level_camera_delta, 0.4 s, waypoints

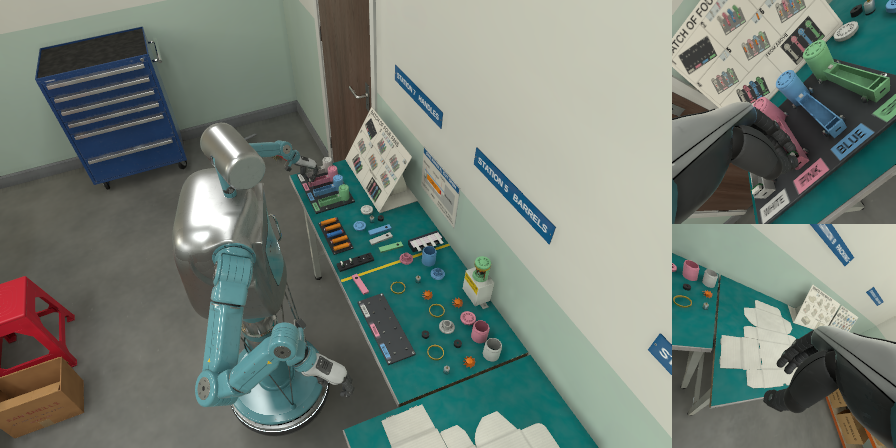R -91 1206 595, 1 100 0, 94 -1 -34, 38, tips 15 20 125, 21 73 125, 4 73 125. L -230 1486 1767, -2 100 -1, -95 -2 -31, 3, tips 15 -36 124, 21 -55 125, 4 -54 125. Base. Camera 1536, -5 71 70, 100 7 0

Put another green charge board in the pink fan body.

R500500500500500500501t500499500 L500500500500500500505t500503500i500497500m500497500 B500500500
